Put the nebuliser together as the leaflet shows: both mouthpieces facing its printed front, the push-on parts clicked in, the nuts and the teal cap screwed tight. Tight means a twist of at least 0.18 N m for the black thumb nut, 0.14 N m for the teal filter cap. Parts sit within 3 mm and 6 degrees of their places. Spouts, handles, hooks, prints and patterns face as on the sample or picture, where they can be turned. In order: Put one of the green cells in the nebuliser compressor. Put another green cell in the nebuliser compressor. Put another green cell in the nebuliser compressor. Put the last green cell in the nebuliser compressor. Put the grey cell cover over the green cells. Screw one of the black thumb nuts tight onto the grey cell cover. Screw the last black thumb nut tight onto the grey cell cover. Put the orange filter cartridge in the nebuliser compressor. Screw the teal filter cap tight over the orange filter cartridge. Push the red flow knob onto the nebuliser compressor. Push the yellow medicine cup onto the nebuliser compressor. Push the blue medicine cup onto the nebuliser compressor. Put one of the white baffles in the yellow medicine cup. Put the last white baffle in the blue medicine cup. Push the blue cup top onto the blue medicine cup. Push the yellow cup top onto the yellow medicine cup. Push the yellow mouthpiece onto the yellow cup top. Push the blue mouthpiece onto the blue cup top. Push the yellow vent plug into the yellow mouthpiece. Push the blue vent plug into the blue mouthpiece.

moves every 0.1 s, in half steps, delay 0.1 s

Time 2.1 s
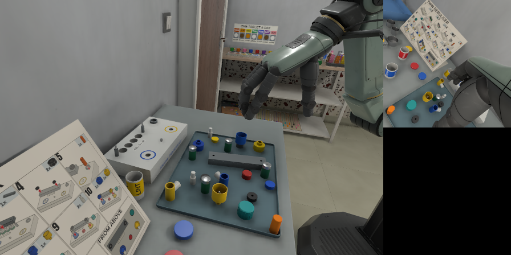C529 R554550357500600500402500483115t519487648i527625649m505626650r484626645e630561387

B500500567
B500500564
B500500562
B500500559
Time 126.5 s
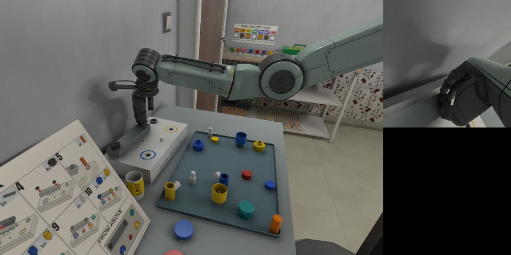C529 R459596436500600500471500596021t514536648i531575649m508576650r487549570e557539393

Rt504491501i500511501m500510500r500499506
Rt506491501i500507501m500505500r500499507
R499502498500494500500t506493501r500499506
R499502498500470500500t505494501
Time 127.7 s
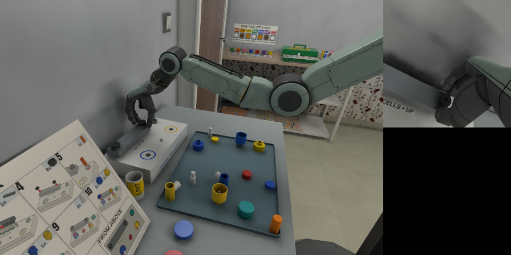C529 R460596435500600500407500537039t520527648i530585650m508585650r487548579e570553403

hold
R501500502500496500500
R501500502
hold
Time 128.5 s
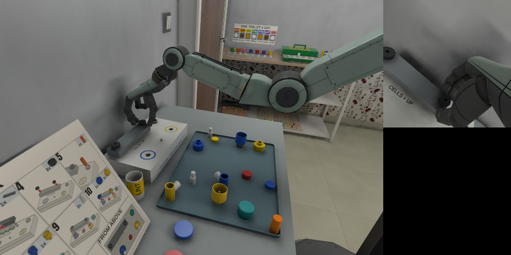C529 R459596436500600500403500524037t519528648i530584650m509583650r487548579e570552405

R499500498500496500500t500503500i500495500m500495500
Rt500503500i500495500m500495500
R500500500500502500500t500503500i500495500m500495500
R500500500500520500500t500504500i500495500m500494500
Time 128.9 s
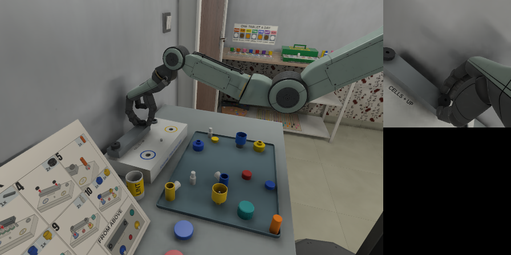C529 R460596436500600500403500524025t520533648i530577650m508576650r487548579e570552405

R499500498500542500500t500504500i500495500m500498500
R502500499500556500500t500499500i500498500m500500499
R502502499500560500500t501505499i500498499m499496498
R500502500499560498500t502512497i499495498m499492497r500500497
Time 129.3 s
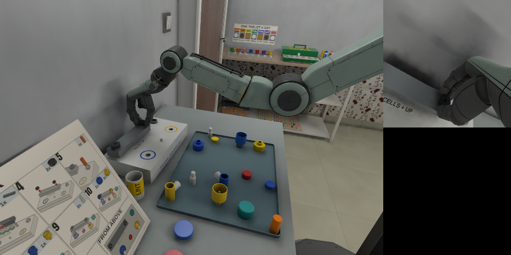C529 R459595436499600500413500549021t519534649i531574650m509575651r487548579e569553401

R501500502501560497500t502520495i498491497m499489496r500500496
R502500499502560499500
R500500500502560499500t505517496r500500497
R503500501502542499500t507518495m499488496r500500497
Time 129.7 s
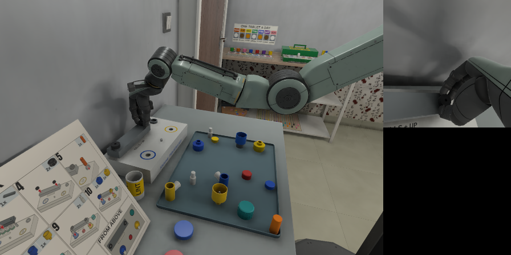C529 R459596436500600500443500582018t515536648i531572649m508574650r487548576e564548395

R503500503500518500500t509519495m499487495r500500497
Rr500501497
R503500501t510519495r500501497
hold
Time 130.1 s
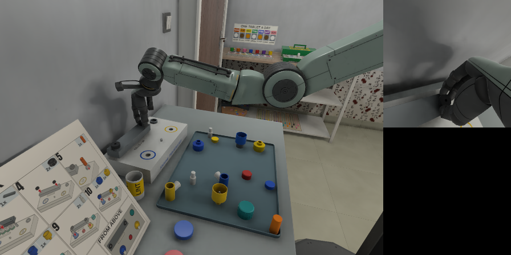C529 R459596436499600500460500592018t515536648i531571649m508573650r487549572e560544394

R502500499500510500500m500489495r500501497
R502500499500524500500
R500500500499534498500
R500500500499536498500t511519495i498493498m499488495r500502499
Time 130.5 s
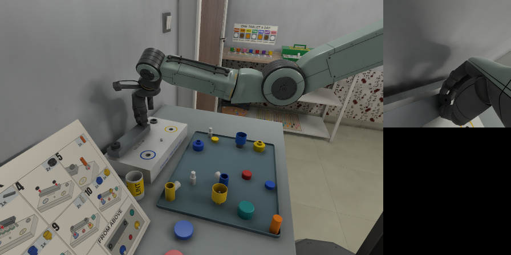C529 R459596436499600500467500595017t515536648i531572649m508573650r487550569e559541393

R503500501500524500500
R504500501500510500500
hold
hold
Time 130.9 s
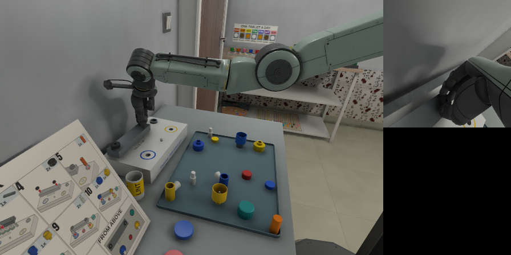C529 R459596436500600500484500599016t515537648i531571649m507573650r487552568e554532393

R504500501500498500500t508512497i499496499m500492497
R504500501500494500500t502503500i500499500m500498500
R503500501499494498500t500499500i500501500m500501500
R503500501499496498500
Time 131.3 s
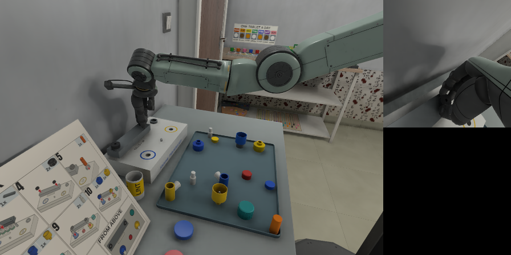C529 R459596436499600500481499598017t515536648i531571650m508574651r487552568e555534393

Rt500499500i499501500
Ri499501500m500501500
Rt500497500i499504500m500504500
Rt502493500i500510500m500508500r500498504
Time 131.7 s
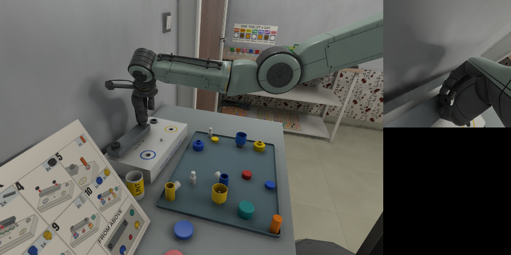C529 R459596436500600500480500598022t515534649i531574650m507575650r487552568e555534393

Rt504492500i500512500m500508500r500499506
R499492498t504494500i500508500r500499506
R499472498500498500500t503499500i500502500r500499507
R506464492500494500500t501502500m501500499
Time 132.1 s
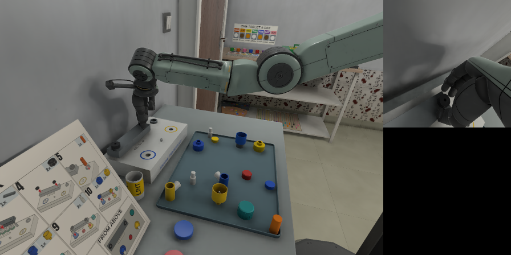C529 R460594436500600500480500598039t519526649i531585650m508584650r487550574e555535393

R517474482498490501500r500499505
R527486473498486501500i500499500
R532488469500482500500
R537494465500478500500
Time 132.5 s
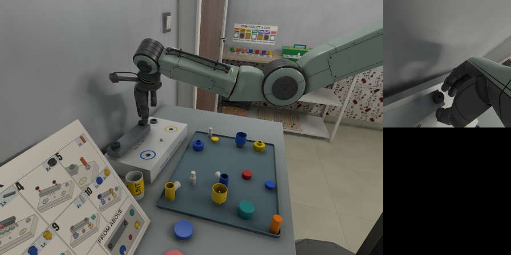C529 R463589433500600500473500596036t519528649i531584650m508583650r487549579e560543391

R544502459500476500500
R547504456499474498500
R552504451499468498500
R556506445499462498500
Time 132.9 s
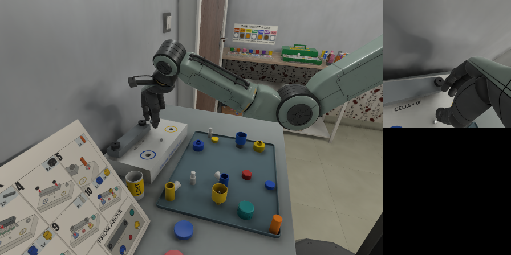C529 R472588424499600500456500590036t519528649i531584650m508583649r487549580e571558388

R561506441500458500500
R565506438500454500500
R568506435499450498500
R566506436497448499500
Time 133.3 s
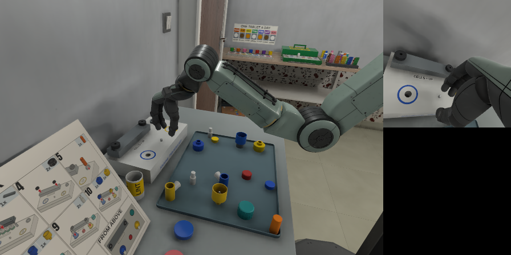C529 R486589411499600501431499572036t519528649i531584650m508583649r487549580e587572384

R565508438497448499500
R563508439499448498500
R563506439499448498500
R561506441497450499500
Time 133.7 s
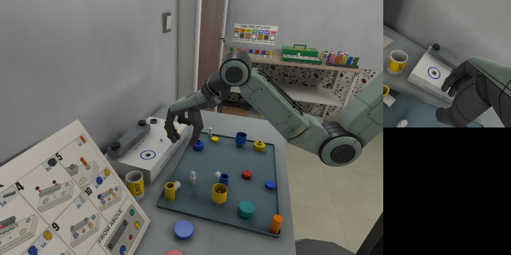C529 R502591396499600501406499535036t519528649i531584650m508583649r487549580e605582382

R561506441497448499500
R561506439499448498500
R561506439499448496500
R561506439497448497500
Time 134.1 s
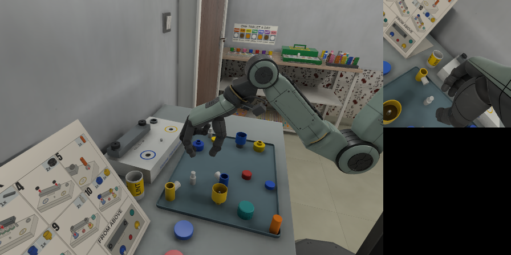C529 R516592383499600501400499497036t519528649i531584650m508583649r487549580e616586381

R563506439497448499500
R566506436497448499500
R568508435497448499500
R569508433497450499500
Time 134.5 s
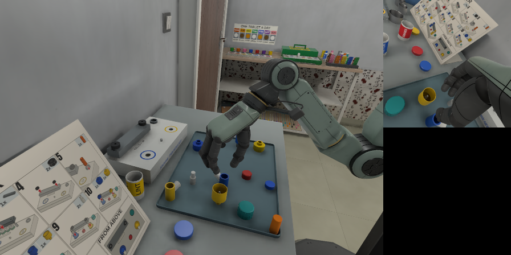C529 R528593371499600501407500464036t519528649i531584650m508583649r487549580e623587380

R572508430499450498500
R574506427499450498500
R574508427499454496500
R566512436497462497500
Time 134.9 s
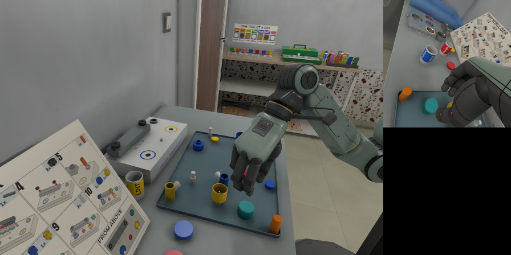C529 R546594354499600501430500428036t519528649i531584650m508583649r487549580e633589378

R551518449497472499500
R532528467497482499500
R514532485497490499500
R503522495
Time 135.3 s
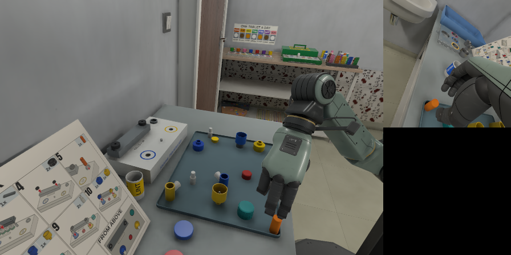C529 R556599344499600500445500417036t519528649i531584650m508583649r487549580e641590378

R500508500499500498500
hold
hold
R497514499t500502500i500498500m500499500
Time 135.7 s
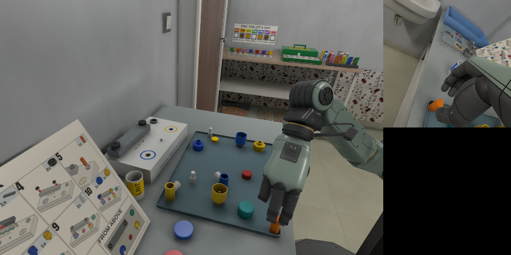C529 R556601344500600500445500416036t519528649i531584650m508583649r487549580e641590378

R495528497i500499500
R495532497t501508498i500496499m500497499r500500498
R497526499t500502500i500498500m500498500r500499500
R500514500t500505500i500497500r500500499
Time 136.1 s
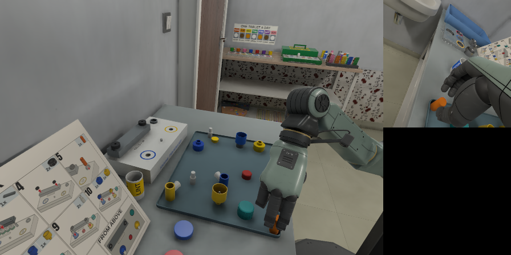C529 R555606344500600500445500416031t520531648i531582650m508582649r487549579e643590378

Rt499497501i500501501m500500501r500500501
Rt500502500i500499500m500499500
Rt500497500i500501500m499500500
R500500500500502500500t500501500i500498500m500499500
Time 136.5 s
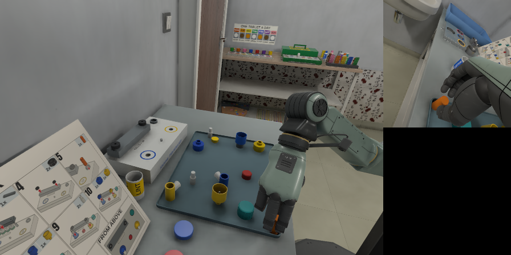C529 R555607344500600500445500416028t520533648i531580650m508581650r487549580e644590378

R502500499500504500500t500504500i500495500m500496500
Rt500504500
R501500502500498500500t500504500i500495500m500495500
R501500502500494500500t500503500i500495500m500495500
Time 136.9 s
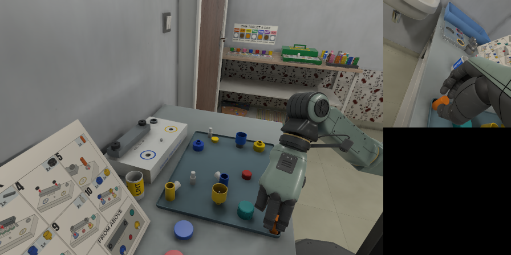C529 R556607344500600500444500417021t520536648i531575650m508577650r487549580e644590378

R500500500500498500500t500503500i500495500m500495500
R500500500500502500500t500503500i500494500m500495500
Rt500499500i500499500m500495500
Rt500501500i500498500m500499500
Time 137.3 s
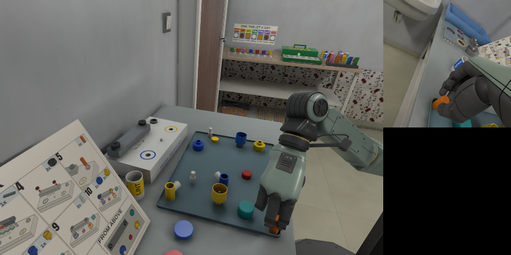C529 R556607344500600500445500417014t520538649i531571651m508572650r487549580e644590378

Rt500506499i499497499m500499499r500500499
Rt501510497i499495498m500499498r500500496
R500496500m500498498
R498478501500502500500t501509498i499494499m500496499r500500496
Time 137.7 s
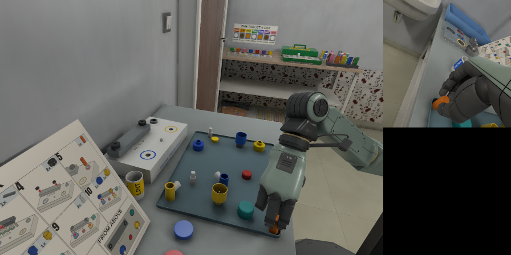C529 R556607344500600500445500417013t519539648i531570650m508571649r487549577e644590378

R495460506i499494498r500500497
R480450525500506500500t501509498r500500497
R462450547500510500500r500500497
R442462570500512500500t501511497m499496498r500501497
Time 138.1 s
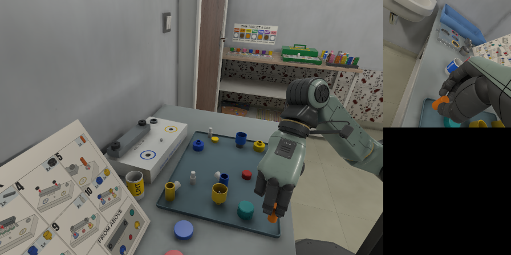C529 R551597349499600500441500419012t519539649i531570650m509571650r487549573e636589378

R430476586500514500500t501512497i499494498m499495498r500501497
R424484594502516499500i499493498r500501497
R422490599502518499500r500501497
R420492600500520500500
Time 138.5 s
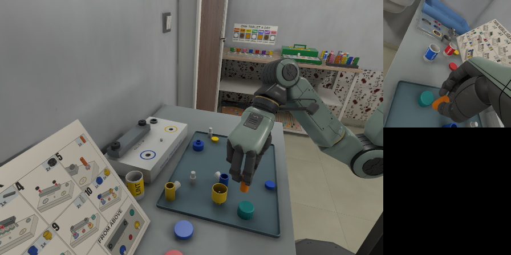C529 R535593370500600499432500427012t520540649i531570650m508571650r487550569e620587383

R420490600500522500500
R420490600503522501500
R421492598503522501500r500501499
R421492598503524501500
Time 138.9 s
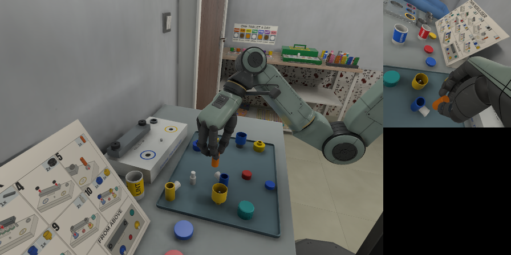C529 R520591389501600499422500437011t519540649i531570650m508571650r487551568e609583389

R419490598503524501500
R420490600503524501500
R420490600503524501500
R419492598503522501500
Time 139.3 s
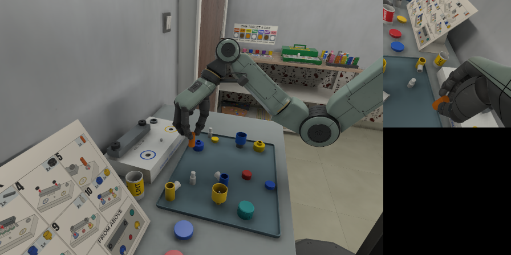C529 R500589414501600499411501454011t519540649i531570650m508571650r487552567e593573401

R419492598503522503500
R419490598503522503500
R421490598503520501500
R427492589501516502500
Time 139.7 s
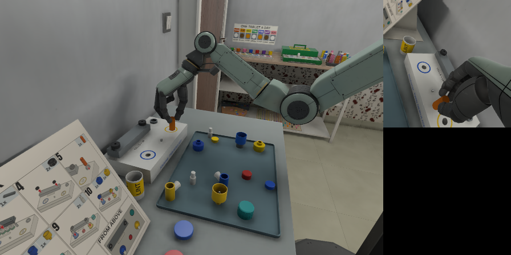C529 R485587433501600499406501467011t519540649i531569650m508571650r487552567e584563409

R435494581501514504500
R442496570503512503500
R449500560503510503500
R458508548503508503500
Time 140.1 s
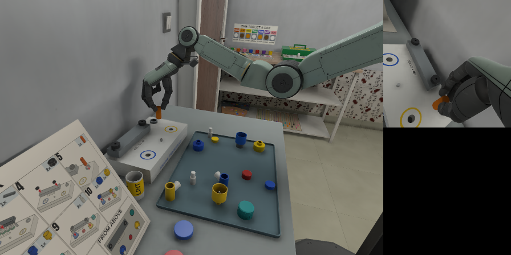C529 R471586450501600499403501476011t519540649i531569650m508571650r487552567e573548420

R471522530503506501500
R485530513
R494522502
hold
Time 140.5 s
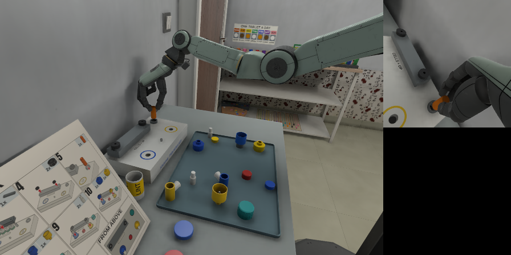C529 R467590456501600499402501479011t519540649i531569650m508571650r487552567e568538424

hold
hold
R499506498
R499512496
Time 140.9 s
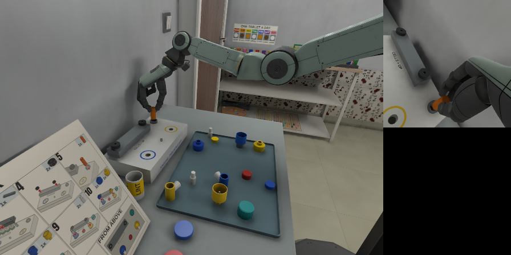C529 R466591456500600500402500479011t519540649i531569650m508571650r487552567e569539423

R499516496
R499518498
R500522500
R500526500
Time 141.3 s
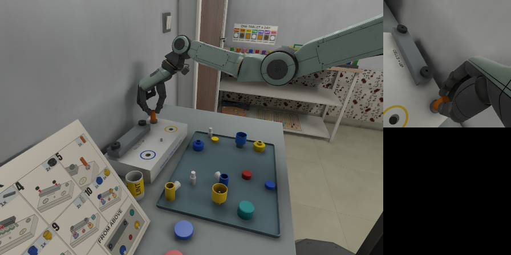C529 R466594456500600500402500479011t519540649i531569650m508571650r487552567e569539423

R500526500
R500524500
R500518500
R500514500
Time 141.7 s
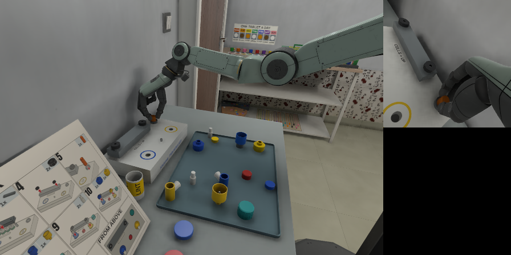C529 R466600456501600500402500479011t519539649i531569650m508571650r487552567e569539423

hold
hold
R500502500500498500500t501509497i499495498m500496498
R500500500500496500500t500503499i500498499m500499499
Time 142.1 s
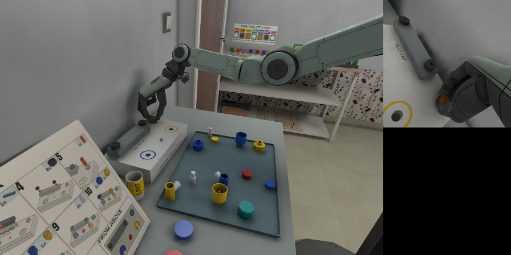C529 R466601456500600500402500479011t519539649i531569650m508570650r487552567e569539423

Rt500499500i500501500m500501500
hold
Rt500499500i500501500m500501500
Ri500501500m500501500
Rt500497500i500503500m500503500
Rt500493500i500510500m500508500r500499504
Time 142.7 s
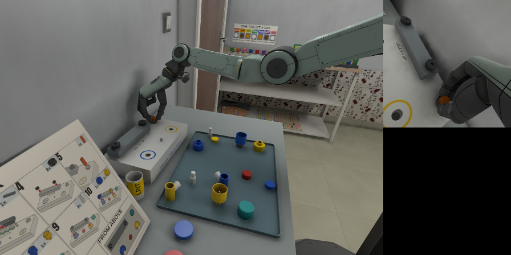C529 R466601456500600500403500478015t519537649i532571650m508572650r487552567e568538424

Ri499509500m500509500r500498506
R499490498t500499500i499503500m500502500r500499506
R499472498t500499500i499502500m500502500r500499507
R507462489500498500500t500496500i500504500m500504500r500499506
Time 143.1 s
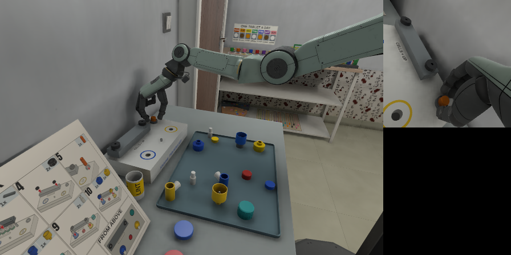C529 R466599456500600500403500478028t519532649i531579650m508579650r487550573e568539423

R521466473500496500500t500492500i500509500m500509500r500499505
R531476459500496500500t500491500i500510500m500510500r500499503
R538482448500496500500
R545488442499494498500i500503500
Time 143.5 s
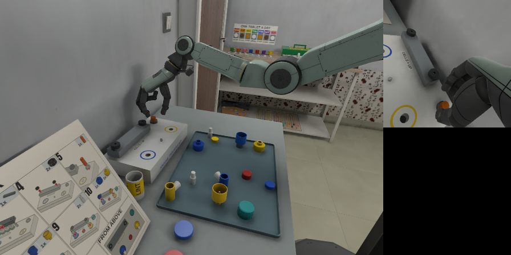C529 R471592449499600500403499475046t519524649i531589650m508589650r487548579e574550418

R548492437499492498500
R555494427497492499500
R564494415497490499500
R570496407499488498500
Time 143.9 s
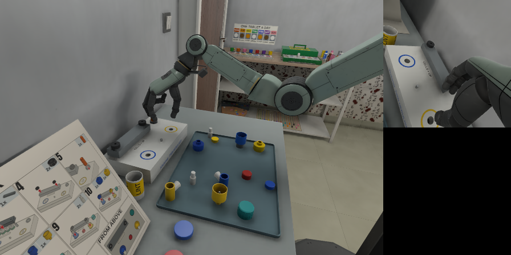C529 R482590434499600500405499470049t519522649i531590650m508591650r487548580e584564409

R572496400499486498500
R574498400499486496500
R574502400499486496500
R574504402497486499500
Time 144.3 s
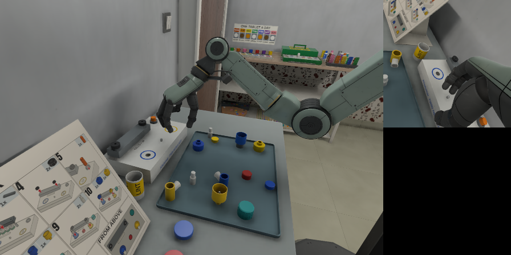C529 R498589413499600501408500461049t519522649i531590650m508591650r487548580e595575398

R574506402497486499500
R574508400499486496500
R574510400499486496500
R572514400497486499500
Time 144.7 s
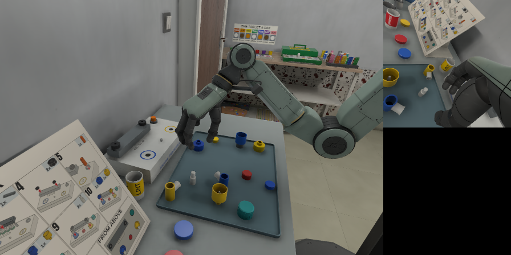C529 R512590394499600501412500453049t519522649i531590650m508591650r487548580e605581391

R574516400497486499500
R572516402499488498500
R570518407499490498500
R561522418497492499500
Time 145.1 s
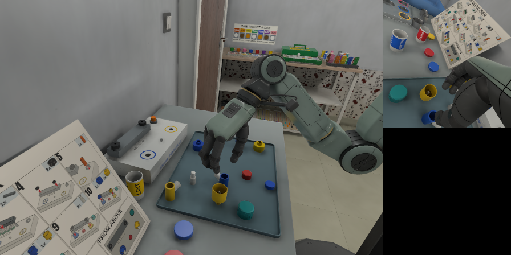C529 R530593370499600501417500444049t519522649i531590650m508591650r487548580e623588380

R552524432497492499500
R535528451
R518534476
R508528491
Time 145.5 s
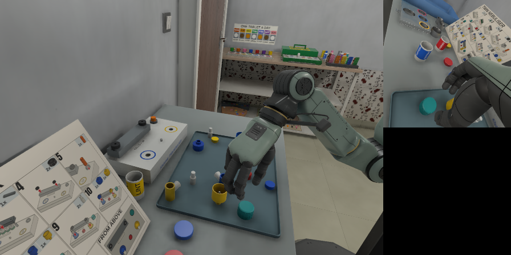C529 R540599357500600501419500441049t519522649i531590650m508591650r487548580e634589378

R501514497
hold
R500500500500498500500
hold
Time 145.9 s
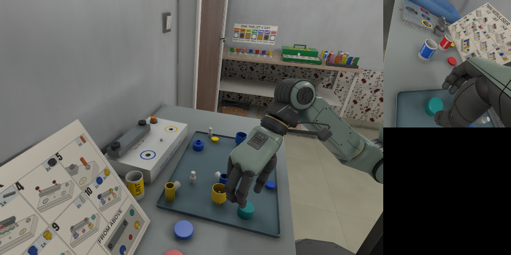C529 R540602356500600500419500441049t519522649i531590650m508591650r487548580e635589378

hold
R500510500
R500524500
R500536500
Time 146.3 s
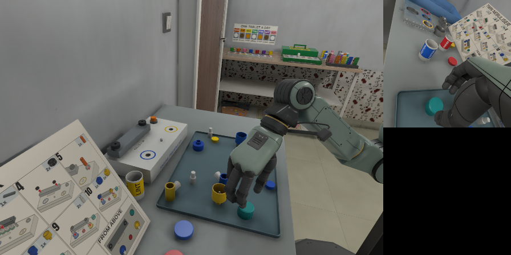C529 R541604356500600500420500440049t519522649i531590650m508591650r487548580e637589378

R500542500
R500540500
R500532500
R500520500
